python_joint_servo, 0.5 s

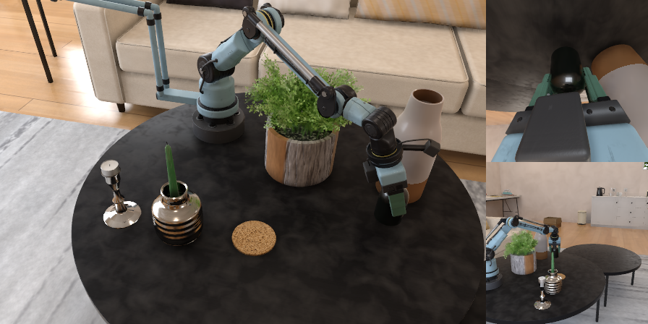R joints -55 48 111 16 77 128, 281 494 510, -9 33 -94, -97 -26 0, 61. Camera 1006 341 1159, -75 -20 -63, -25 97 0
arm.servo_j([-0.954, 0.831, 1.933, 0.274, 1.352, 2.232])
arm.gripper.move(0.061)

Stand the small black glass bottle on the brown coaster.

arm.servo_j([-0.936, 0.785, 1.915, 0.279, 1.355, 2.214])
arm.gripper.move(0.051)
